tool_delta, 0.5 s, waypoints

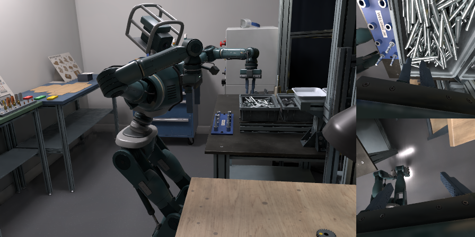R 44 312 1135, 0 100 0, -27 0 -96, 110. L 378 407 1718, -8 97 -24, 93 -2 -38, 19. Base. Camera 1410, -1 30 95, 100 4 0

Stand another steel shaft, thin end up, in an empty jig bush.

R500500500 L529498570517458495501 B500500500
